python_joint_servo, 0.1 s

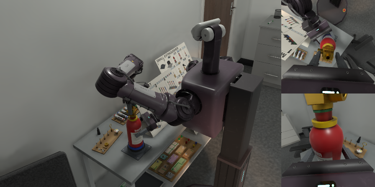R joints 63 30 -112 114 19 -28 -121, 401 153 149, 46 82 -34, 87 -49 0, 83. L joints 137 39 -120 122 -72 31 12, 402 154 298, -1 -1 -100, -42 91 0, 50. Torso joints 724. Base. Camera -350 924 1084, 56 -63 -54, -77 -63 -7
right.servo_j([1.097, 0.516, -1.960, 1.991, 0.338, -0.490, -2.112])
right.gripper.move(0.083)
left.servo_j([2.383, 0.680, -2.099, 2.122, -1.265, 0.537, 0.216])
left.gripper.move(0.050)
torso.move(0.724)
base.move(0.000, 0.000, 0.000)

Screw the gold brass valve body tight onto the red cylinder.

right.servo_j([1.097, 0.514, -1.960, 1.988, 0.336, -0.492, -2.112])
right.gripper.move(0.077)
left.servo_j([2.368, 0.695, -2.077, 2.131, -1.281, 0.518, 0.706])
